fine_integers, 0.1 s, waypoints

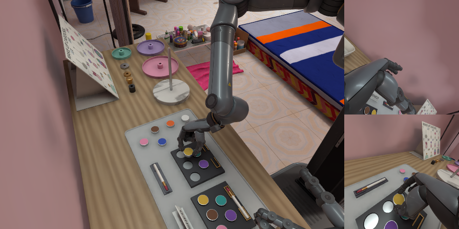R 584 -209 839, 33 22 -92, 43 -90 -6, 16, tips 16 24 123, 25 68 124, 6 45 64, -13 42 57. L 584 138 1108, 18 -98 7, -97 -17 16, 96, tips 17 13 122, 29 -106 124, 6 -107 125, -18 -107 121. Camera 850 243 1544, -29 -64 -71, -89 46 -4
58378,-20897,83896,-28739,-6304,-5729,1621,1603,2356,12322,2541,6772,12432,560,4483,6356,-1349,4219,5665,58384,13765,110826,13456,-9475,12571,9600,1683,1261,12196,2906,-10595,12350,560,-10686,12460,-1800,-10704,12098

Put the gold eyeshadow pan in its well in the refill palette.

59729,-23773,83199,-28559,-6947,-5692,144,1770,3293,12138,2451,5898,12196,560,4493,6353,-1328,4147,5728,58365,13748,110830,13458,-9478,12572,9600,1683,1261,12197,2906,-10594,12350,560,-10686,12460,-1800,-10704,12098
